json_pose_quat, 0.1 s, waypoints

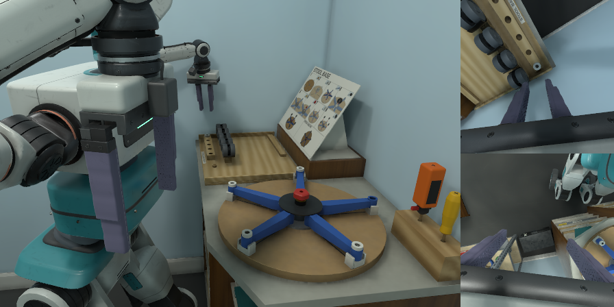R 300 -330 1122, 0 0 -100, 0 100 0, 128. L 63 740 948, 2 20 -98, -100 4 -1, 35. Base. Camera 481 -667 1350, -20 90 -39, 98 22 0
{"right": {"position": [0.300, -0.330, 1.122], "rotation": [0.000, 0.000, -1.000, -0.001], "gripper": 0.128}, "left": {"position": [0.063, 0.740, 0.948], "rotation": [0.074, -0.691, 0.716, 0.066], "gripper": 0.035}, "base": [0.000, 0.000, 0.000]}

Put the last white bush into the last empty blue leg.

{"right": {"rotation": [0.000, 0.000, -1.000, 0.000]}, "left": {"position": [0.061, 0.744, 0.888], "rotation": [0.077, -0.691, 0.715, 0.071]}, "base": [0.001, 0.000, 0.000]}
